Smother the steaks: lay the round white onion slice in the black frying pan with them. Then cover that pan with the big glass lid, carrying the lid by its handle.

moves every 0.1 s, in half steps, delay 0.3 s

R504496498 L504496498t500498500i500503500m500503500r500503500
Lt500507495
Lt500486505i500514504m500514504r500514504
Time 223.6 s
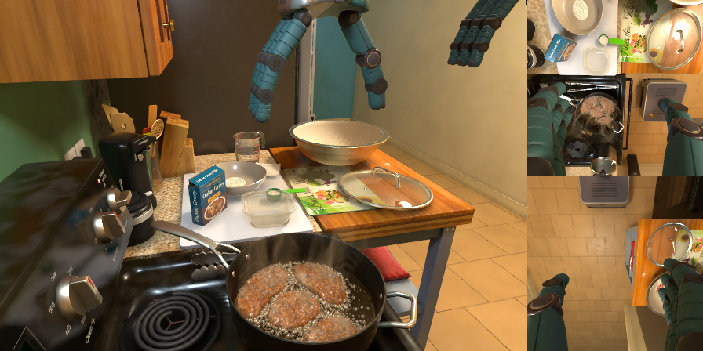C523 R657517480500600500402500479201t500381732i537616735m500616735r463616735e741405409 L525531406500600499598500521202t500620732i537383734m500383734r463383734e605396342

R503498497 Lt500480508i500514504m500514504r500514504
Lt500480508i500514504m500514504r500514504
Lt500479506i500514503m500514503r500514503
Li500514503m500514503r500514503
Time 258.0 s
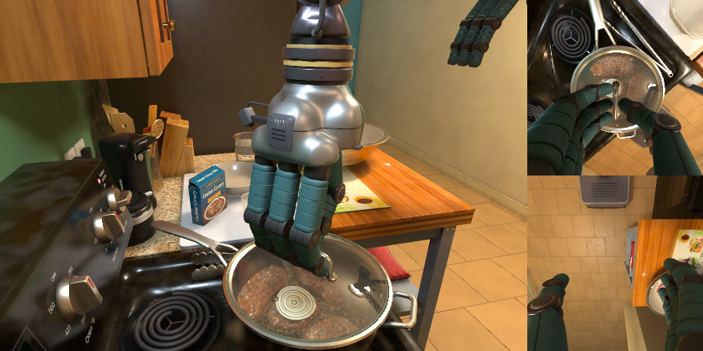C523 R657517480501600499402500479201t500381732i537616735m500616735r463616735e741405409 L513573351496600496562506578013t500523731i537483735m500482735r463482735e593405338

hold
hold
hold
L503476497t500502500i500499500m500498500r500498500
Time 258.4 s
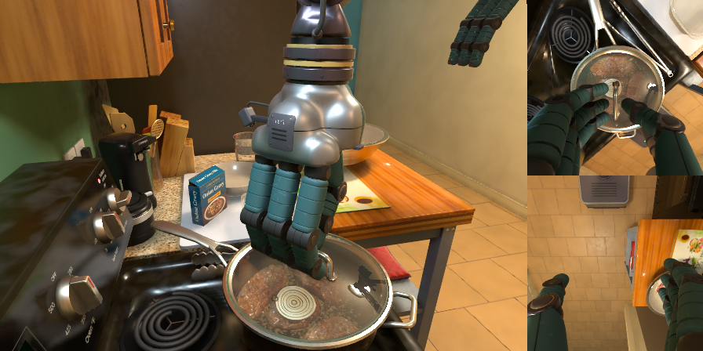C523 R657517480501600500402500479201t500381732i537616735m500616735r463616735e741405409 L513573350496600496562506578026t500528732i537474734m500474735r463475735e593405338

L503454497t500507500i500493500m500493500r500492500
L509438496t500513500i500488500m500487500r500487500
L521434493t500516500i500484500m500484500r500484500e525472477
L538432488t500516500i500485500m500485500r500485500e535462466
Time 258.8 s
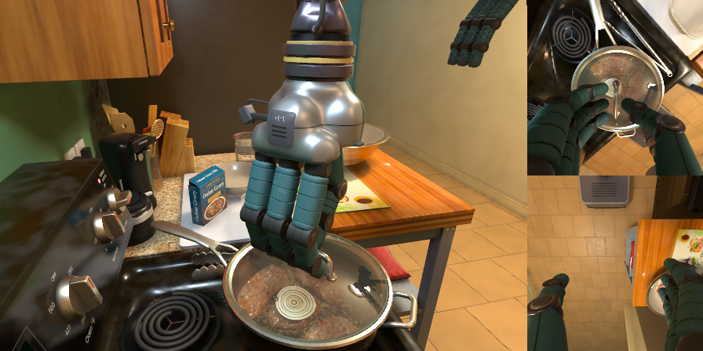C523 R657517480501600499402500479201t500381732i537616735m500616735r463616735e741405409 L513571350496600496562506578028t500529732i537473735m500473735r463473735e594404338

L558430482m500490500
L571430479
L578430478
L577432476
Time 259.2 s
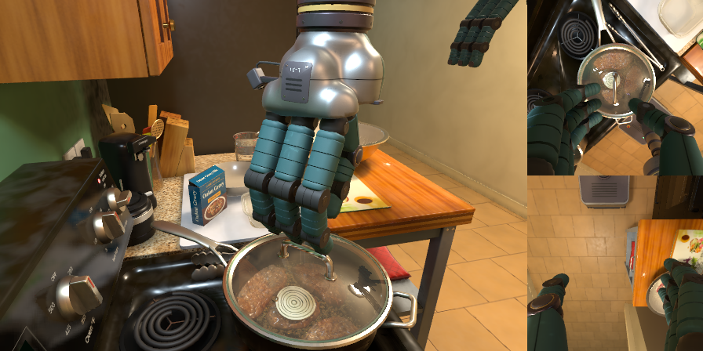C523 R657517480501600499402501479201t500381732i537616735m500616735r463616735e741405409 L518558349495600496562506578063t500547732i537455735m500455735r463455735e601396331

L571438477
L557450480
L542464487
L526480494
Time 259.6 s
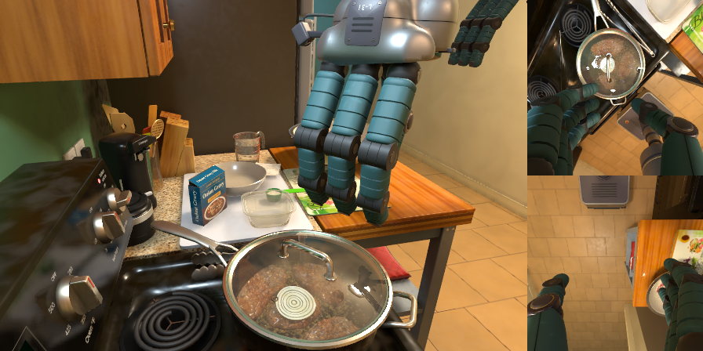C523 R657517480501600499402500479201t500381732i537616735m500616735r463616735e740405409 L533544345494600497562506578070t500550732i537452735m500452735r463452735e615385316

hold
L504496498
hold
hold
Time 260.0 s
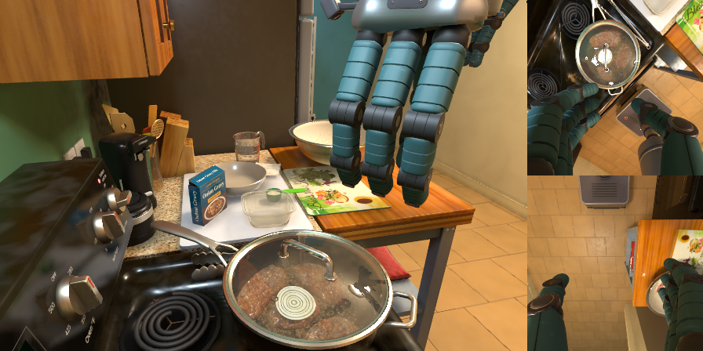C523 R657517480501600499402500479201t500381732i537616735m500616735r463616735e740406409 L540538343495600496562506578070t500550732i537452735m500452735r463452735e622381305

hold
hold
hold
hold
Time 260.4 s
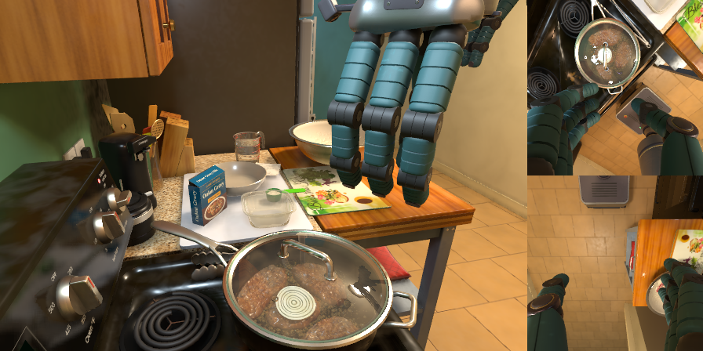C523 R657517480501600500402500479201t500381732i537616735m500616735r463616735e740405409 L540538343496600496562506579070t500550732i537452735m500452735r463452735e621381306

hold
hold
hold
hold
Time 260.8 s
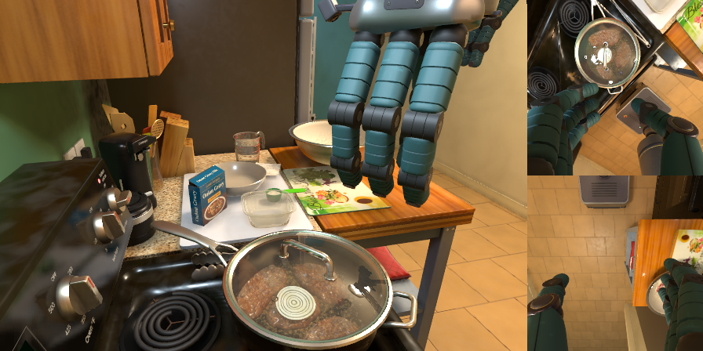C523 R657517480501600500402500479201t500381732i537616735m500616735r463616735e740405409 L540538343496600496562506579070t500550732i537452735m500452735r463452735e621381306

hold
hold
hold
hold
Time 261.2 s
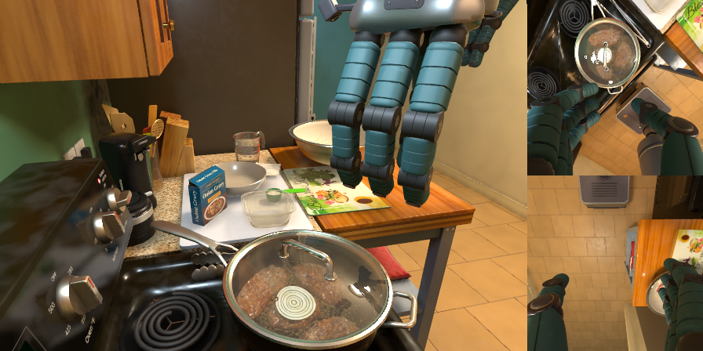C523 R657517480501600499402500479201t500381732i537616735m500616735r463616735e740405409 L540538343496600496562506578070t500550732i537452735m500452735r463452735e621381306

hold
hold
hold
hold
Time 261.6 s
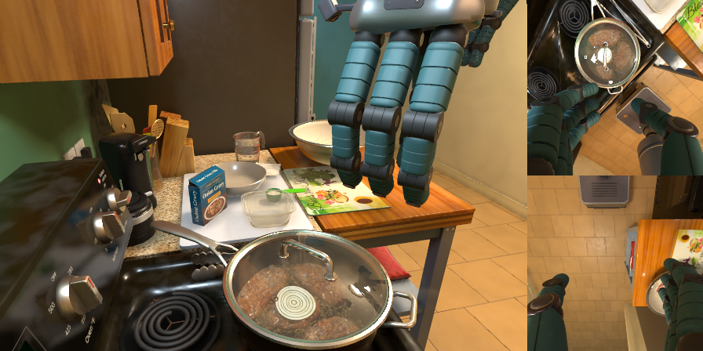C523 R657517480501600499402500479201t500381732i537616735m500616735r463616735e740405409 L540538343496600496562506578070t500550732i537452735m500452735r463452735e621381306

hold
hold
hold
hold
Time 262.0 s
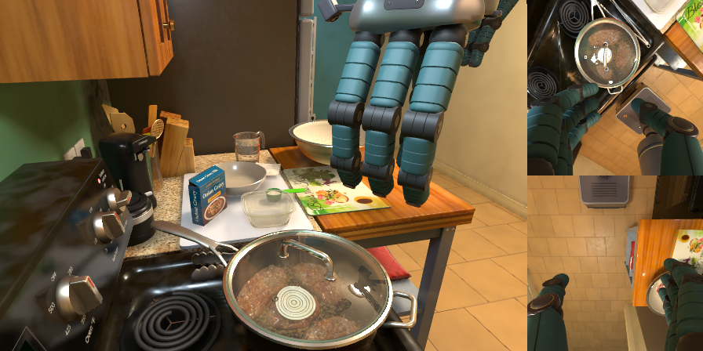C523 R657517480501600500402500479201t500381732i537616735m500616735r463616735e740405409 L540538343496600496562506578070t500550732i537452735m500452735r463452735e621381306

done
